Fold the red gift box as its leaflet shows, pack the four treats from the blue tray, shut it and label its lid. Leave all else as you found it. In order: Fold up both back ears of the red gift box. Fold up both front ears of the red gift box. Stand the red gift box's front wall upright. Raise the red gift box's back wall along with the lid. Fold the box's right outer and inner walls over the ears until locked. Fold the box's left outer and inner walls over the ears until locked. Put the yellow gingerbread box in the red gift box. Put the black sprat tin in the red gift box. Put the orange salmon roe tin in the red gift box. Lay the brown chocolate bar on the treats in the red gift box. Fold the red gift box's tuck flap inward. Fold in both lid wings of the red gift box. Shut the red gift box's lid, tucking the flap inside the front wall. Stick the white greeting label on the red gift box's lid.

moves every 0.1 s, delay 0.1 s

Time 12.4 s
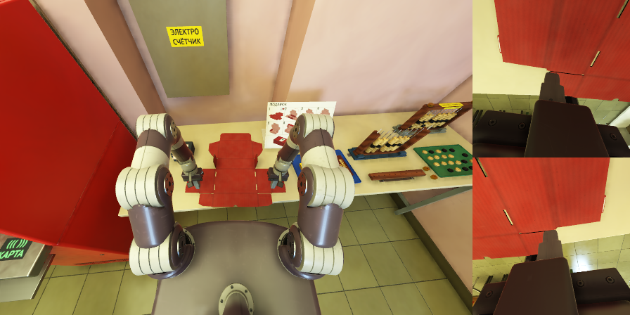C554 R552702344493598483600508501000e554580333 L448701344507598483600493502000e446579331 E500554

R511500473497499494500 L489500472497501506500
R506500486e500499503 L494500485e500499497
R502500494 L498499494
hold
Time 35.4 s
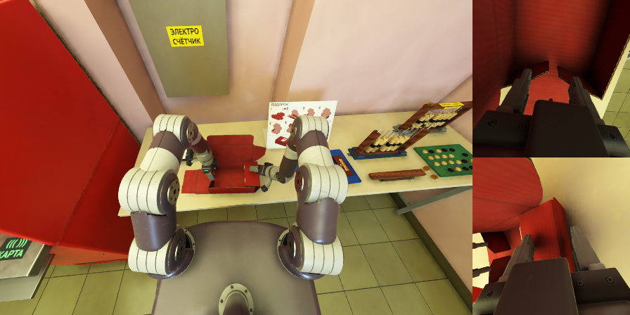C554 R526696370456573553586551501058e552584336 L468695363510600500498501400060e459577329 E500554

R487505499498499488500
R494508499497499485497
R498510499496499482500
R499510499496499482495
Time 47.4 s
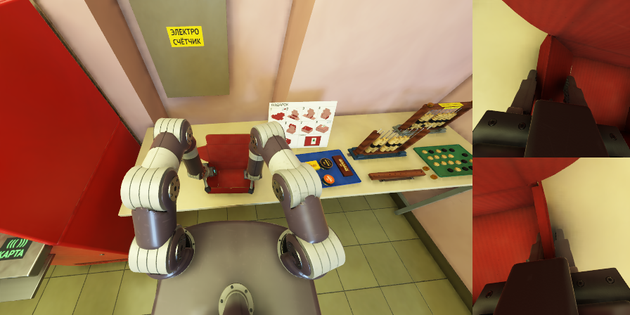C554 R524711369505590543600493502016e524590335 L464702369510588546599488503042e458582331 E500554

L498516497494500511500
L499515497495500507494
L497510498
L496508499499500501490
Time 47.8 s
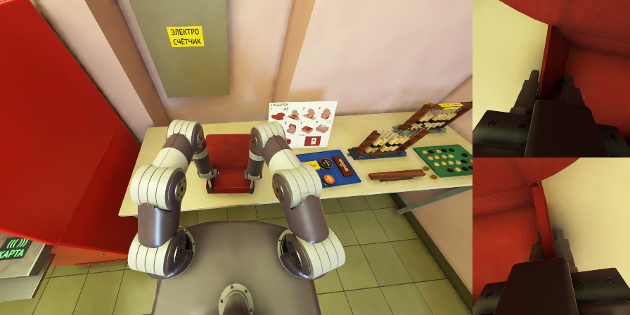C554 R525711370505590543600493502016e525590336 L463707368495592538600504503038e465586333 E500554

L496506499500499501490
L498504499501499501490
L499503500501500501490
L500503500500500502490
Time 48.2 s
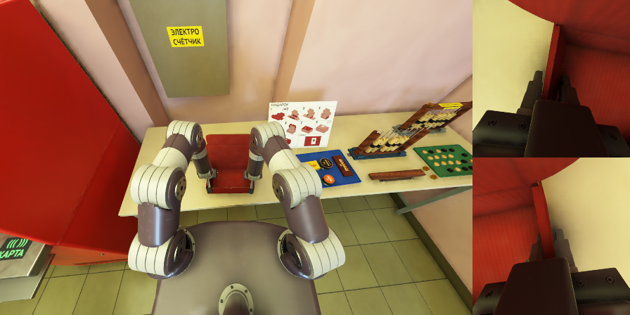C554 R525711370505590543600493502016e525590335 L462708367495593538600504503027e464587333 E500554

L501503499500499502490
L501503500500499503490
L502503500501500503490
L502503500501500503490
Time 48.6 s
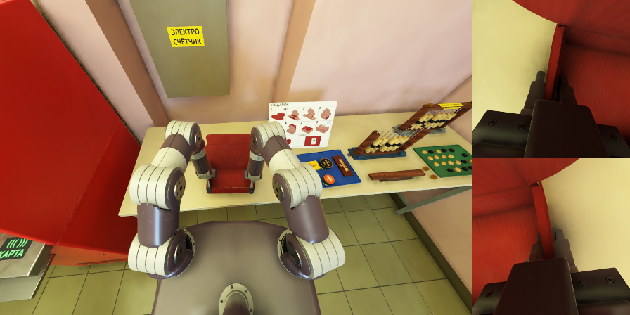C554 R525711370505590543600494502016e525590335 L462708367496593537600503503021e463587333 E500554

L502503500501499503490
L502503500500499503490
L503503500500499503490
L503503500501500504491
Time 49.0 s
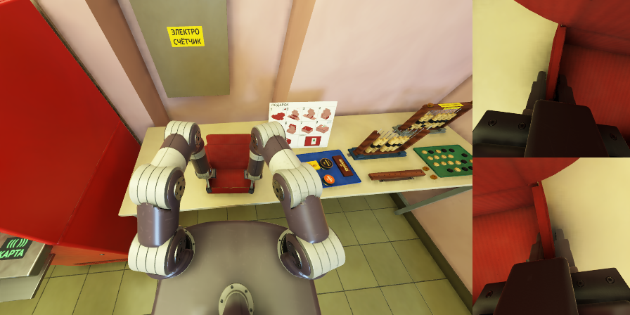C554 R525711370505590543600494502016e525590336 L462708367497593537600502503018e463587333 E500554

L503503500501500504491
L504503500501499504492
L504503500
hold
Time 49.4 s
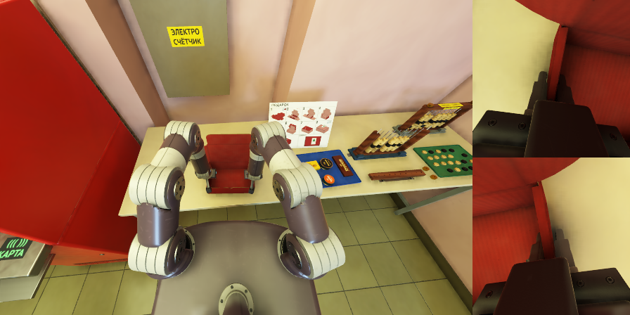C554 R525711370505590543600494502016e526590336 L462708367497593537600502503016e463587333 E500554

hold
hold
hold
hold
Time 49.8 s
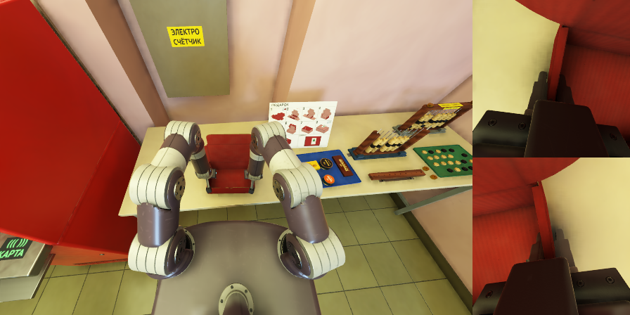C554 R525711370505590543600494502016e526590336 L462708367496593537600503502015e463587333 E500554

R500504501502500498507 L501507500502500502507
L499510501
L498513501503500503500
L498513501503500505507
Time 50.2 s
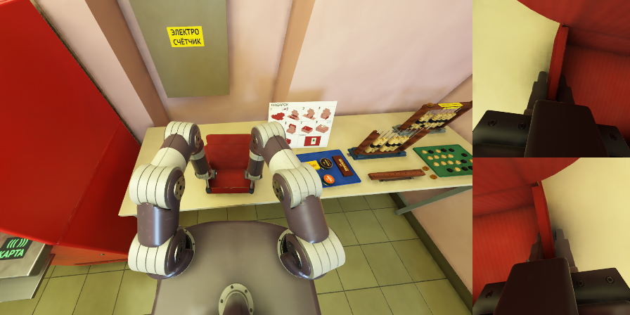C554 R524711370505590543600493502016e525590336 L461709368496592539600503502017e462588334 E500554

L498511501503500507500
R501504501501500498518 L498511501503500508500
L499510501504500509500
L499509502504501508513
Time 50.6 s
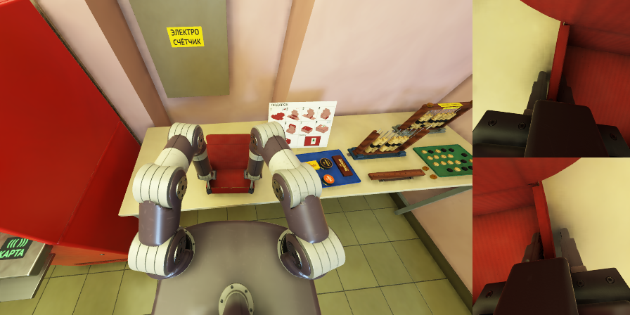C554 R525711370505590543600493502034e525590336 L460710368491591541600509502017e464590334 E500554

L499508502505500508500
L499506503507499507500
L500507503507499506500
L500508503506499505500
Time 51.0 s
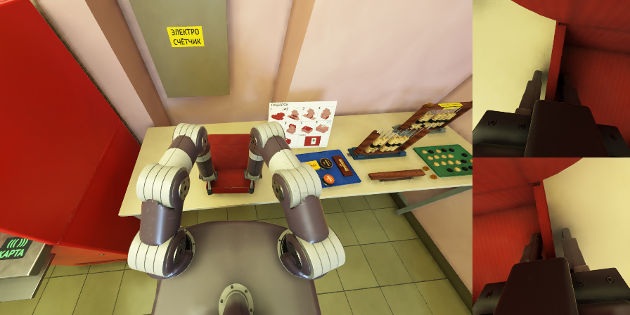C554 R525711370506590542600492503034e525590336 L460710369485589543599516501030e467590334 E500554

L500508502505499504500
hold
hold
R500493501503501500504 L500498501504498498508
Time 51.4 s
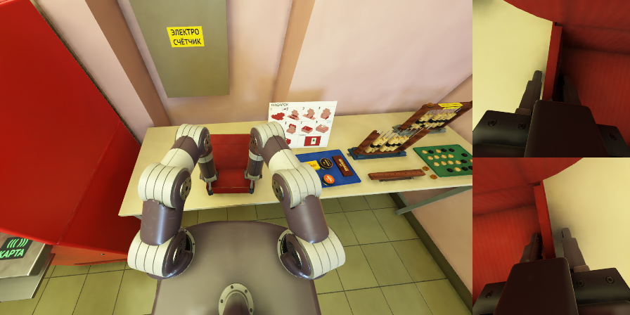C554 R525711370506590543600492503034e524590336 L460710369483588545598519500030e469591334 E500554

R500482502504501501500 L501486500504498494500
R499468501504500502500 L502470499504498491500
R499459497503500503500 L502458495502499490500
R498455493503500505500 L503453492501500490500
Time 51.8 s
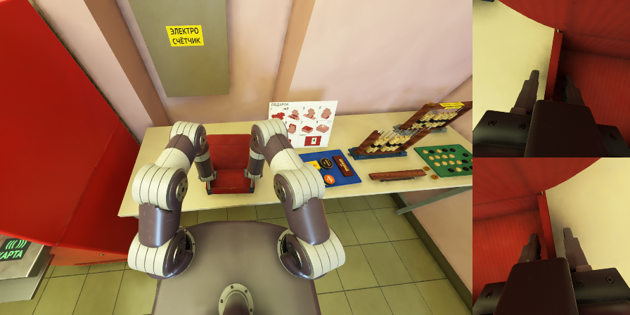C554 R524704369505589545600494502038e525583332 L460704367489588546599512502038e466585330 E500554

R501456491501498505500 L501453491501500492500
R517466487498487500500 L490459483502499495500
R536476484495475494500 L477466475502498498500
R547485483489469488500 L467472472502495500500
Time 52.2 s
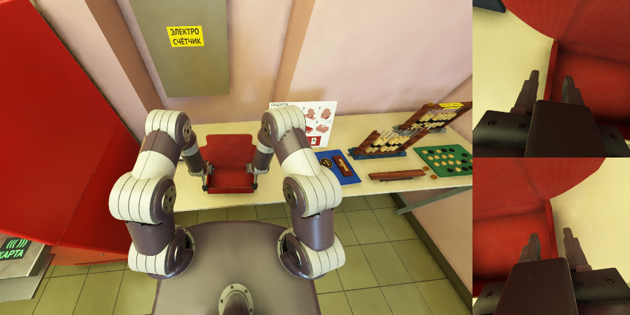C554 R526687366497589546600498510038e532568326 L460686364498588548600500503038e460568321 E500554

R547490486484470485540 L463477474501493501500
R539495493484476487540 L465484481501492500500
R528497499488483492527 L469490487500492500500
R517500501493491496500 L473493491500492500500
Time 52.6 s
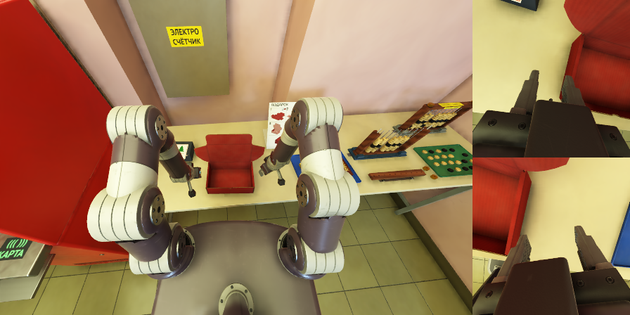C554 R543682361497596528586488550078e546561323 L446677353495587550599500511038e450558312 E500554

L476493492500493501500
R504499500499499500500 L484495494500495501500
hold
L499499499
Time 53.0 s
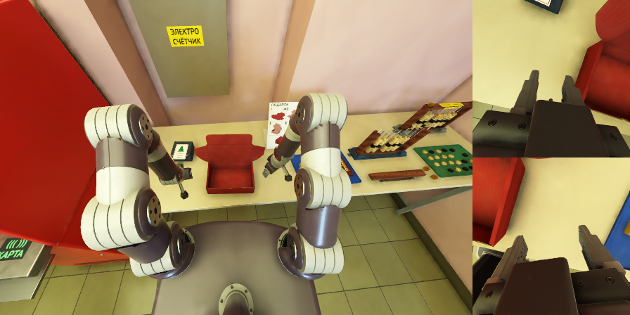C554 R548682361499598522581488557082e548560325 L437674350490587549598500520038e446556308 E500554

hold
hold
R506499500498497498500
R510499500496494497500
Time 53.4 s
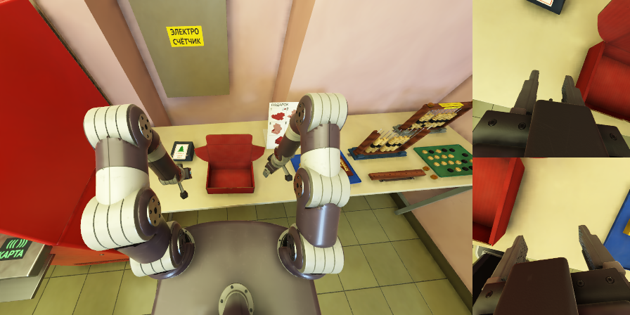C554 R548682361499598522581488558082e548560326 L437674350490587549598500520038e445556308 E500554

R512500500495493498500
R513499501495493499500
R520500504492486499500 L489497496500496500500
R533502508487475498500 L468493491499490500500
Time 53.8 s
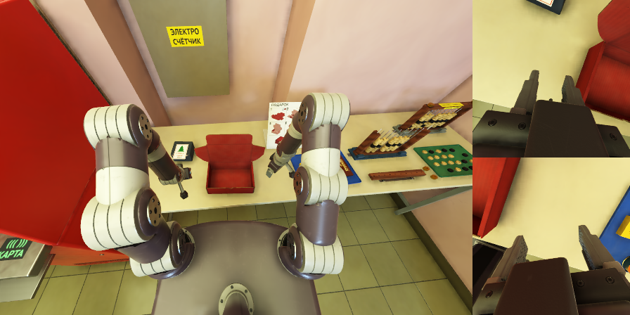C554 R552682361501599515575489565082e551560327 L437674350490587549598500520038e446556308 E500554

R544504513487467498500 L453491487499485499500
R549505517493462498500 L448491485499483499500
R549505518498461498500 L448490485499483500500
R546504517501464498500 L450490486499484501500
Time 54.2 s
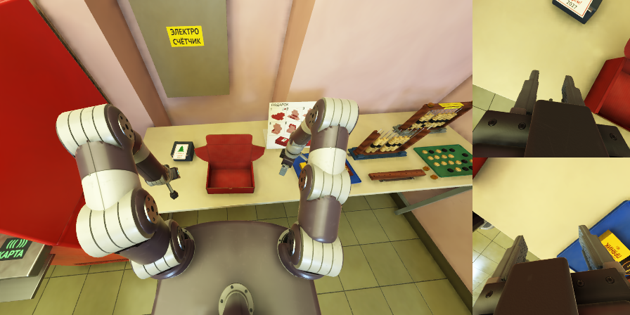C554 R568684367499600500540500592082e562567330 L420671345483587545593499538038e437553303 E500554

R538503514501471499500 L458492487499486501500
R528502510501478499500 L467493490499489500500
R517501506501486499500 L479496493499493500500
L490498496
